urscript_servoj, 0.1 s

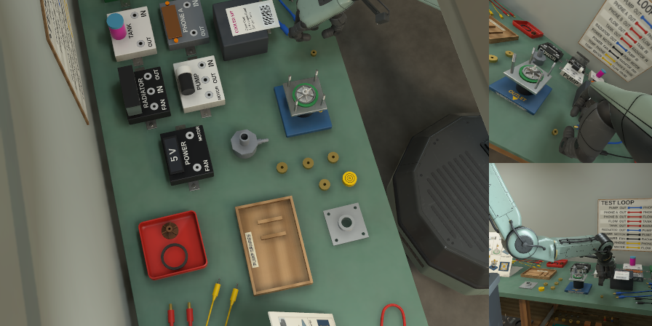R joints 63 16 71 27 -61 -48, 421 -462 76, 0 1 -100, 92 -39 -1, 12, tips 22 34 129, 23 78 130, 8 52 89, -13 48 79. Torso joints 825. Base. Camera 1046 186 1591, -20 -29 -94, -84 54 1
servoj([1.0998, 0.2797, 1.2448, 0.4633, -1.0608, -0.8319])
rq_move(228)
set_thumb([0.022, 0.034, 0.129])
set_index([0.023, 0.078, 0.130])
set_middle([0.008, 0.052, 0.089])
set_ring([-0.013, 0.048, 0.079])
set_torso([0.825])
set_base([0.000, 0.000, 0.0000])

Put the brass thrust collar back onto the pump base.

servoj([1.0988, 0.2908, 1.1548, 0.4804, -0.9836, -0.8741])
rq_move(229)
set_index([0.023, 0.077, 0.130])
set_ring([-0.013, 0.048, 0.080])
set_base([0.000, 0.000, 0.0001])
